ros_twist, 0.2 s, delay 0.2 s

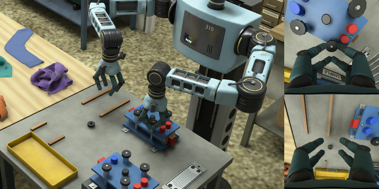R 449 -168 145, 0 0 -100, -13 99 0, 38, tips 18 -27 130, 19 27 131, -19 26 131, -19 -27 131. L 449 70 111, 0 1 -100, -51 86 1, 22, tips 19 19 130, 19 -19 131, -19 -6 125, -19 5 126. Base. Camera 1442 819 1125, -63 -52 -58, -68 73 9

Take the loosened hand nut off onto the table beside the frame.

right_twist: {linear: {x: 0.000, y: 0.000, z: 0.000}, angular: {x: 0.00, y: 0.00, z: 0.00}}
right_gripper: {position: 0.038}
right_thumb: {thumb_x: 0.000, thumb_y: 0.000, thumb_z: 0.000}
right_index: {index_x: 0.000, index_y: 0.000, index_z: 0.000}
right_middle: {middle_x: 0.000, middle_y: 0.000, middle_z: 0.000}
right_ring: {ring_x: 0.000, ring_y: 0.000, ring_z: 0.000}
left_twist: {linear: {x: -0.018, y: 0.014, z: 0.000}, angular: {x: 0.00, y: -0.01, z: 1.25}}
left_gripper: {position: 0.007}
left_thumb: {thumb_x: 0.000, thumb_y: 0.014, thumb_z: 0.010}
left_index: {index_x: 0.000, index_y: -0.021, index_z: 0.015}
left_middle: {middle_x: 0.000, middle_y: -0.026, middle_z: 0.011}
left_ring: {ring_x: 0.000, ring_y: 0.021, ring_z: 0.015}
cmd_vel: {linear: {x: 0.000, y: 0.000}, angular: {z: 0.00}}
